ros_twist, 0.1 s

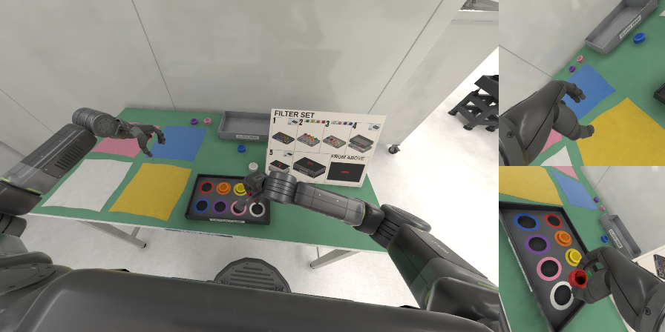R 361 26 78, -1 -1 -100, 82 57 -1, 35, tips 15 20 124, 23 71 125, 6 71 126, -10 43 56, -22 42 51. L 494 433 150, 0 -1 -100, -99 17 0, 58, tips 15 -10 125, 24 -83 125, 7 -84 125, -10 -40 66, -21 -39 59. Base. Head 6 52. Camera 68 10 632, 61 6 -79, 10 -99 0

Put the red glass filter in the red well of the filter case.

right_twist: {linear: {x: 0.047, y: 0.195, z: -0.004}, angular: {x: 0.00, y: -0.02, z: 0.21}}
right_gripper: {position: 0.021}
right_thumb: {thumb_x: 0.000, thumb_y: 0.000, thumb_z: 0.000}
right_index: {index_x: 0.000, index_y: 0.000, index_z: 0.000}
right_middle: {middle_x: 0.000, middle_y: 0.000, middle_z: 0.000}
right_ring: {ring_x: 0.000, ring_y: 0.000, ring_z: 0.000}
right_little: {little_x: 0.000, little_y: 0.000, little_z: 0.000}
left_twist: {linear: {x: 0.000, y: 0.000, z: 0.000}, angular: {x: 0.00, y: 0.00, z: 0.00}}
left_gripper: {position: 0.058}
left_thumb: {thumb_x: 0.000, thumb_y: 0.000, thumb_z: 0.000}
left_index: {index_x: 0.000, index_y: 0.000, index_z: 0.000}
left_middle: {middle_x: 0.000, middle_y: 0.000, middle_z: 0.000}
left_ring: {ring_x: 0.000, ring_y: 0.000, ring_z: 0.000}
left_little: {little_x: 0.000, little_y: 0.000, little_z: 0.000}
cmd_vel: {linear: {x: 0.000, y: 0.000}, angular: {z: 0.00}}
head: {pan: 0.00, tilt: 0.00}
